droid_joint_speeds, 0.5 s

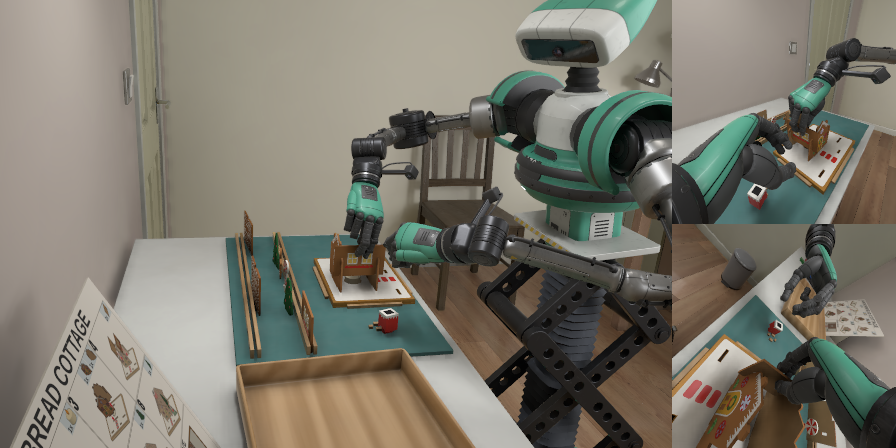R joints 76 38 -79 102 83 -53 -32, 482 4 931, 21 1 -98, 4 100 2, 0, tips 14 40 124, 24 54 126, 6 55 125, -10 43 56, -22 41 51. L joints 5 57 -9 120 101 -45 -5, 423 134 967, -10 -69 -72, -85 44 -30, 19, tips 15 -30 124, 23 -64 126, 7 -64 125, -10 -40 66, -22 -39 60. Torso joints 274. Base. Camera 788 1154 1387, -20 -93 -32, -98 20 5

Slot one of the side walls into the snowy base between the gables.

[-0.01, 0.00, 0.00, 0.00, -0.01, 0.02, -0.01, 1.00, 0.002, -0.004, 0.001, 0.000, 0.000, 0.000, -0.001, -0.003, -0.001, 0.000, 0.000, 0.000, 0.000, 0.000, 0.000, 0.00, 0.00, 0.00, 0.00, 0.00, 0.00, 0.00, 0.80, 0.000, 0.000, 0.000, 0.000, 0.000, 0.000, 0.000, 0.000, 0.000, 0.000, 0.000, 0.000, 0.000, 0.000, 0.000, 0.000, 0.000, 0.000, 0.000]
